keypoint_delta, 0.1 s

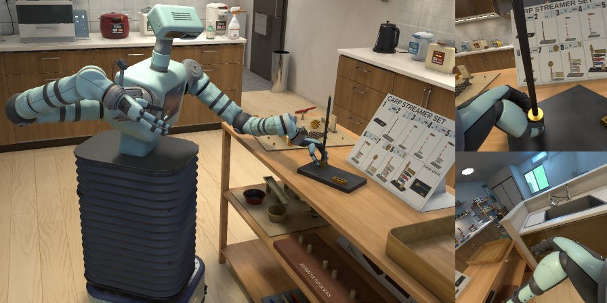R -151 389 1127, 85 39 35, 28 21 -94, 81, tips 13 -10 103, 18 89 104, 3 90 105. L 369 693 1567, 40 81 -44, -75 0 -66, 19, tips 13 -23 104, 20 -54 105, 5 -54 105. Base. Camera 732, 1 39 92, 100 -3 0

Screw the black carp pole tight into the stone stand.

R500500501501500499501500499 L528500516453501489441501451t502483494i498510497m500510496 B500500500
